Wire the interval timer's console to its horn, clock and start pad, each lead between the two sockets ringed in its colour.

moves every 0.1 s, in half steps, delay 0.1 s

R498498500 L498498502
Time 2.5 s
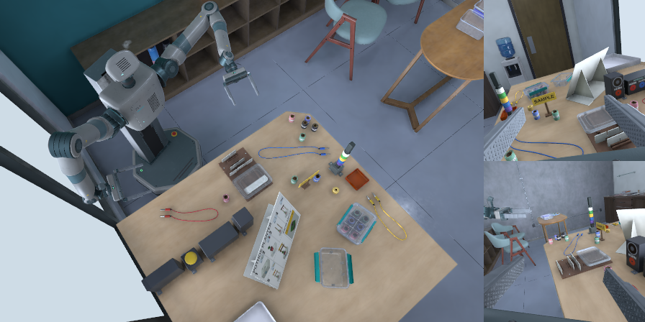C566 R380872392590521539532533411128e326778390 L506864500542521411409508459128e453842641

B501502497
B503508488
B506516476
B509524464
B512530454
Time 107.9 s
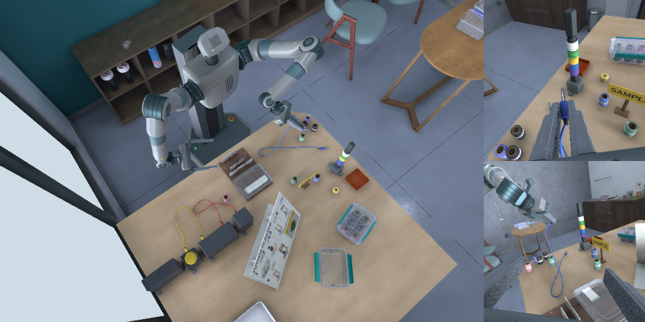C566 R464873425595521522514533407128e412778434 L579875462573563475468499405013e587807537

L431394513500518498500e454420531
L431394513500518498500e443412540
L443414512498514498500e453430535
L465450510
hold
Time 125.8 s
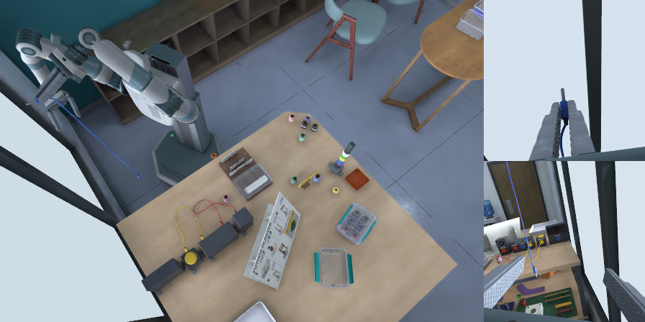C566 R264872472550521416415533458128e256778524 L330724406433534434430500571013e428764432

hold
hold
hold
hold
hold
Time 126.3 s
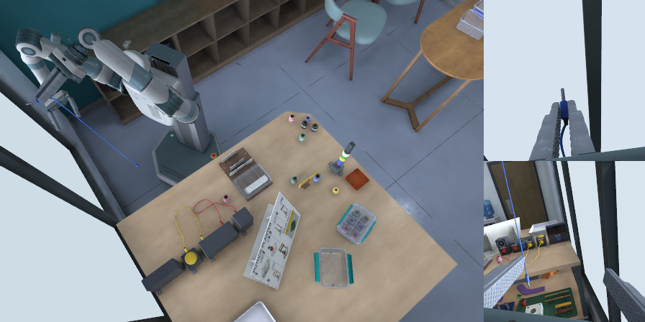C566 R264872472550521416415533458128e256778524 L330724406433534434430500571013e428764432

hold
hold
hold
hold
hold
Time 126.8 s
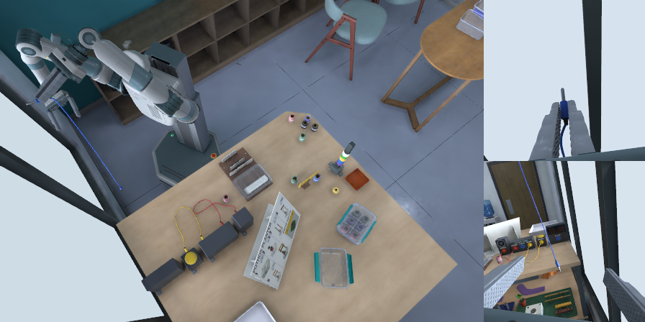C566 R264872472550521416415533458128e256778524 L329724406433534434430500571013e428764432

hold
hold
hold
hold
hold
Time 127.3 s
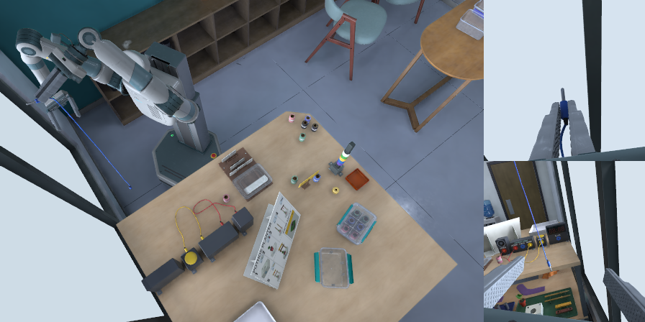C566 R264872472550521416415533458128e256778524 L329724406433534434430500571013e428764432

hold
hold
hold
hold
hold
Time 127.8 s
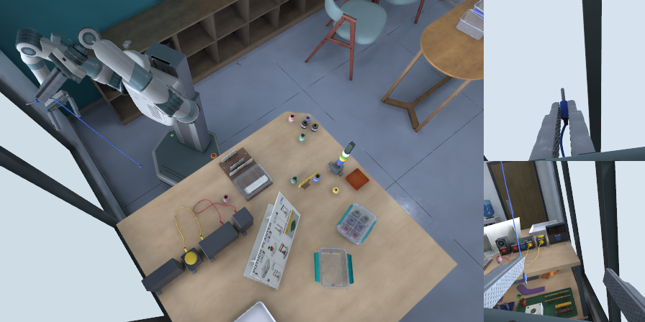C566 R264872472550521416415533458128e256778524 L330724406433534434430500571013e428764432

hold
hold
hold
hold
hold
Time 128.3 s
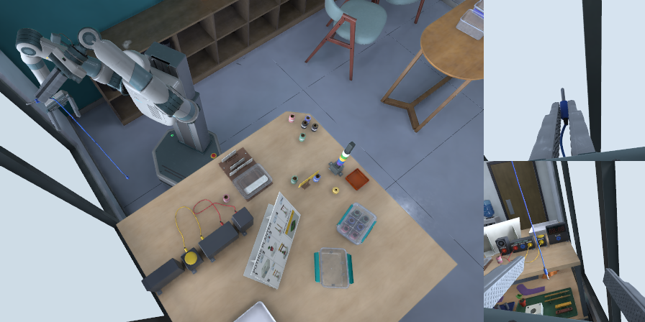C566 R264872472550521416415533458128e256778524 L329724406433534434430500571013e428764432

hold
hold
hold
hold
hold
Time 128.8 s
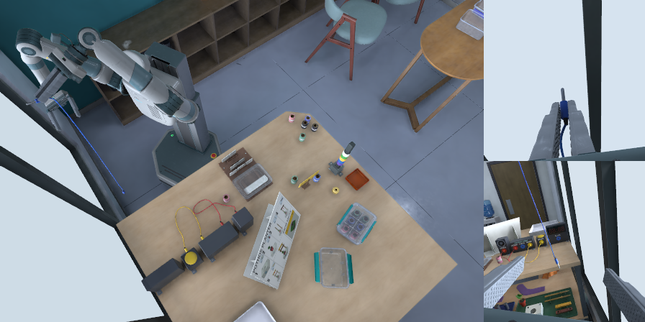C566 R264872472550521416415533458128e256778524 L329724406433534434430500571013e428764432

hold
hold
hold
hold
hold
